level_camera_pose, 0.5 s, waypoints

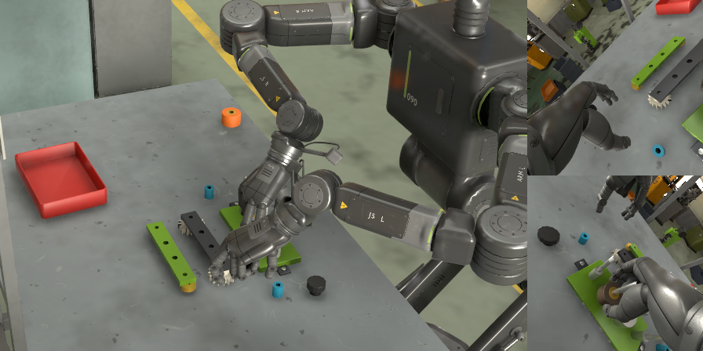R 62 1064 1362, 0 100 0, -64 0 -77, 40, tips 15 18 125, 24 73 126, 6 73 126, -10 40 66, -22 39 60. L 24 1021 1175, -3 100 7, 99 2 16, 71, tips 15 -4 125, 23 -90 125, 6 -90 125, -10 -40 66, -22 -39 59. Base. Camera 1106, 3 57 82, 100 -6 0
R516766591500600500436500423040t500500500i500500500m500500500r500500500l500500500 L506755544497600507599502516071t500500500i500500500m500500500r500500500l500500500 B500500500

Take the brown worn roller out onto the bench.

R516761591500600500436500423023t503538487i497481494m500482493r500500495l501500497 Lt500501500l500500499
